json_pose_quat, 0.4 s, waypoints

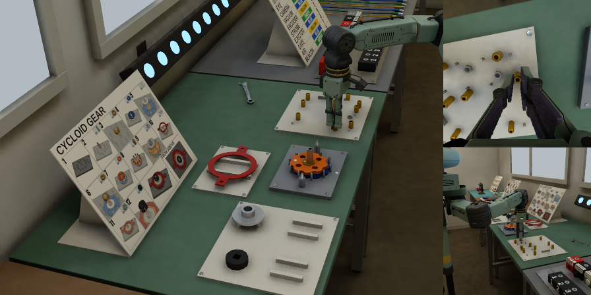R 530 -212 36, 0 0 -100, 44 90 -1, 11. Base. Camera 679 1383 912, 10 -85 -52, -99 -8 -6
{"arm": {"position": [0.530, -0.212, 0.036], "rotation": [0.001, -0.225, -0.974, 0.002], "gripper": 0.011}, "base": [0.000, 0.000, 0.000]}

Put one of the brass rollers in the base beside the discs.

{"arm": {"position": [0.530, -0.212, 0.042], "rotation": [0.000, -0.223, -0.975, -0.001], "gripper": 0.008}}
